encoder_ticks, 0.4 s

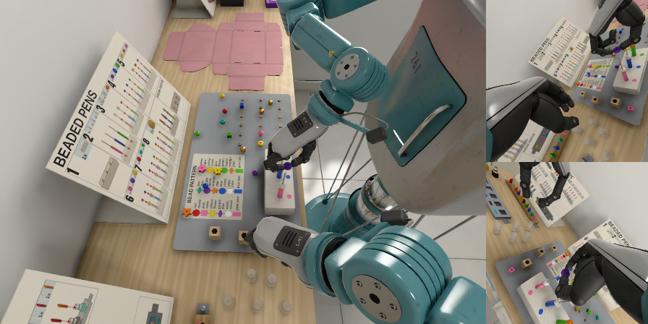R joints 72 2 -88 113 31 -97 83, 362 95 183, 1 0 -100, 94 34 0, 6, tips 18 31 106, 18 59 108, 7 44 70. L joints 95 84 -102 133 66 -47 27, 392 280 212, 0 0 -100, -86 50 0, 20, tips 15 -29 125, 24 -64 125, 7 -65 126. Torso joints 359. Base. Camera 438 398 660, 2 -55 -84, -100 -3 -1
2863,2076,1049,3334,2402,943,2987,6,18,31,106,18,59,108,7,44,70,3125,3006,892,3565,2794,1515,2355,20,15,-29,125,24,-64,125,7,-65,126,359,0,0,2048

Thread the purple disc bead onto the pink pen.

2843,2082,1028,3317,2375,971,2986,5,18,31,106,18,58,108,7,44,71,3125,3006,892,3565,2794,1515,2355,20,15,-29,125,24,-65,125,7,-65,126,359,0,0,2048
